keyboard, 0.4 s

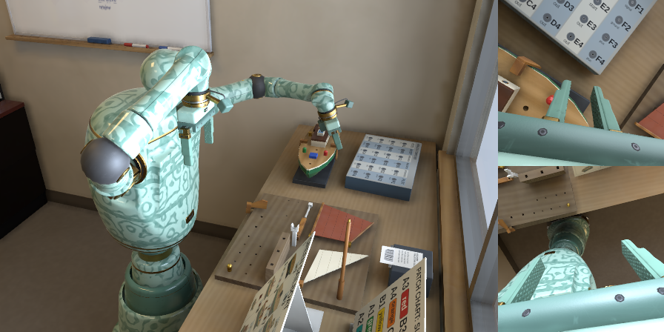R -127 522 986, 0 100 0, -33 0 -95, 110. L 326 788 1522, 35 94 2, 3 1 -100, 30. Base. Camera 1800, 0 50 87, 100 1 0

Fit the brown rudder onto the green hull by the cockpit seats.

L> a3 f9 s46 i1 q9 l9
